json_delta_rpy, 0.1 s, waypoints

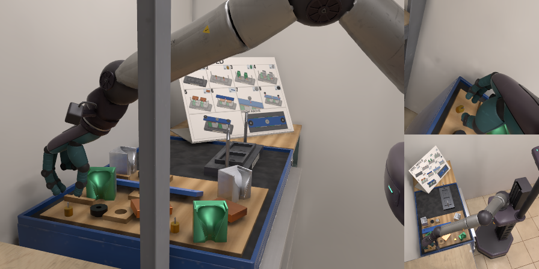R 720 189 66, 0 -1 -100, 100 3 0, 26, tips 15 26 124, 24 67 125, 6 67 125, -10 41 66, -22 39 60. Base. Camera 253 762 357, 32 -91 -25, -94 -34 3

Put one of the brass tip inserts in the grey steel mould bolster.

{"arm": {"position": {"x": 1.7, "y": -1.0, "z": -28.1}, "rotation": {"roll": 0.0, "pitch": 0.1, "yaw": 0.0}, "thumb": {"thumb_x": 0.1, "thumb_y": -0.6, "thumb_z": 0.0}, "index": {"index_x": 0.0, "index_y": 0.2, "index_z": 0.0}, "middle": {"middle_x": 0.0, "middle_y": 0.2, "middle_z": 0.1}, "ring": {"ring_x": -0.1, "ring_y": -0.8, "ring_z": 0.7}, "little": {"little_x": 0.3, "little_y": 0.7, "little_z": -0.4}}, "base": {"forward": 0.5, "left": -0.8, "turn_left": 0.0}}
